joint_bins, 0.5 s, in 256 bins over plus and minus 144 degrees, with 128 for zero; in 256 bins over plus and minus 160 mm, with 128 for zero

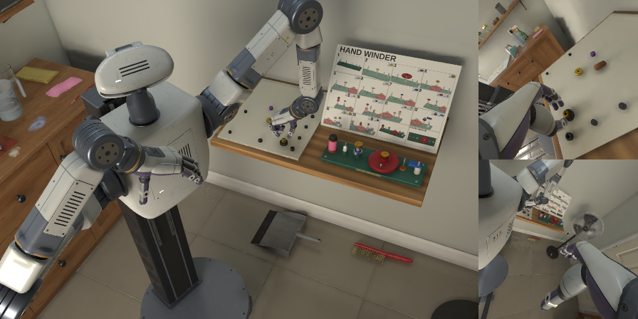R joints -67 130 126 118 -49 89 -172, 300 -118 457, -1 0 -100, 18 98 0, 96, tips 15 -12 123, 21 106 124, 4 106 125, -13 107 122, -28 104 102. L joints -23 138 -60 129 134 -39 173, 76 495 60, -1 0 -100, 96 29 -1, 24, tips 15 -27 125, 23 -66 125, 6 -67 126, -10 -40 66, -21 -39 59. Torso joints 694. Base. Camera 935 -439 1186, -55 46 -70, 70 71 -9

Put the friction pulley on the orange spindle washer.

128 128 128 128 128 128 128 255 128 128 128 128 128 128 128 128 128 128 128 128 128 128 128 127 128 128 128 128 129 128 64 128 128 128 128 128 128 128 128 128 128 128 128 128 128 128 128 128 128 128
